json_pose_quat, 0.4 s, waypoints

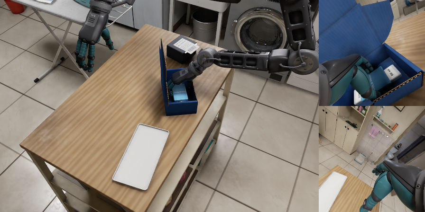R 466 -148 1258, 0 0 -100, 100 0 0, 96, tips 15 -12 123, 21 106 124, 4 106 125, -13 107 122. L 145 -19 883, 0 -2 -100, -58 82 -1, 65, tips 15 -5 124, 21 -86 125, 4 -86 125, -12 -86 122. Base. Camera 983 369 1837, -56 -33 -76, -49 87 -1
{"right": {"position": [0.466, -0.148, 1.258], "rotation": [0.000, -0.707, -0.707, 0.000], "gripper": 0.096, "thumb": [0.015, -0.012, 0.123], "index": [0.021, 0.106, 0.124], "middle": [0.004, 0.106, 0.125], "ring": [-0.013, 0.107, 0.122]}, "left": {"position": [0.145, -0.019, 0.883], "rotation": [0.003, 0.303, -0.953, 0.007], "gripper": 0.065, "thumb": [0.015, -0.005, 0.124], "index": [0.021, -0.086, 0.125], "middle": [0.004, -0.086, 0.125], "ring": [-0.012, -0.086, 0.122]}, "base": [0.000, 0.000, 0.000]}

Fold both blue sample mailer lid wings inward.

{"left": {"position": [0.144, -0.015, 0.948], "gripper": 0.075, "thumb": [0.015, -0.002, 0.124], "index": [0.021, -0.092, 0.125], "middle": [0.004, -0.092, 0.125], "ring": [-0.012, -0.092, 0.122]}}
